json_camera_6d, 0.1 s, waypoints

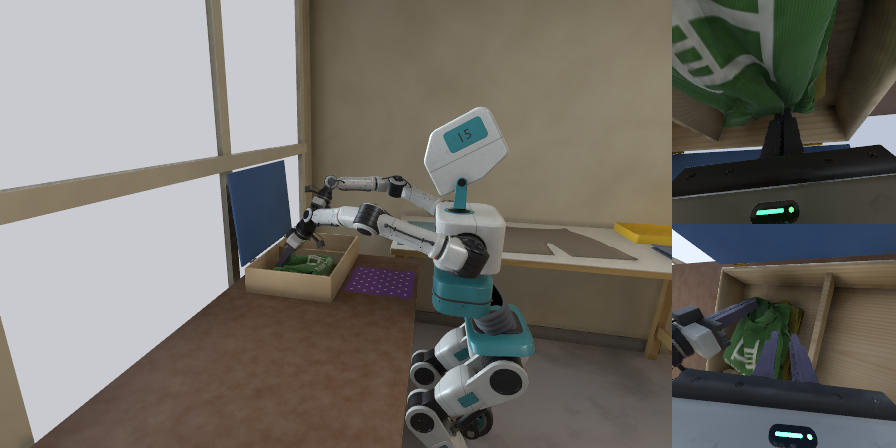R -124 55 1575, -38 91 -15, 16 22 96, 20. L -223 156 1470, -54 71 45, -31 33 -89, 3. Base. Camera 631, 0 -96 -27
{"right": {"position": [-0.124, 0.055, 1.575], "rotation": [-0.909, -0.346, 0.231, 0.160, 0.222, 0.962], "gripper": 0.020}, "left": {"position": [-0.223, 0.156, 1.470], "rotation": [0.781, 0.623, -0.038, -0.309, 0.334, -0.891], "gripper": 0.003}, "base": [0.000, 0.000, 0.000]}

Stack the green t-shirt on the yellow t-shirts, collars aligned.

{"right": {"position": [-0.124, 0.055, 1.574], "rotation": [-0.909, -0.346, 0.232, 0.160, 0.222, 0.962], "gripper": 0.020}, "left": {"position": [-0.223, 0.156, 1.470], "rotation": [0.783, 0.622, -0.035, -0.310, 0.341, -0.888], "gripper": 0.000}, "base": [0.000, 0.000, 0.000]}
